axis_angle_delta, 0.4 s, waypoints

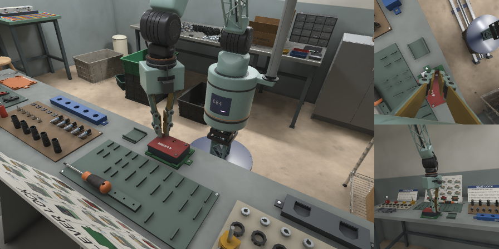R 716 20 916, 0 0 -100, -83 56 0, 14. Base. Camera 1242 420 1386, -72 -41 -56, -52 85 5

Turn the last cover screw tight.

position: 0.0 0.0 0.0; rotation: 0.00 0.00 1.00 37.4
base: 0.0 0.0 0.0
